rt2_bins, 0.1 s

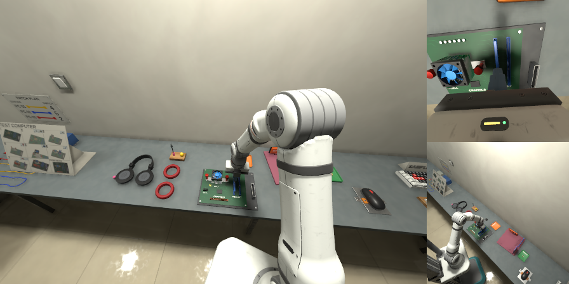R 439 253 69, 0 0 -100, 32 -95 0, 0. Head 24 43. Camera -1 184 735, 67 30 -68, 41 -91 0

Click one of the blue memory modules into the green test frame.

0 128 128 123 128 128 128 255 128 128
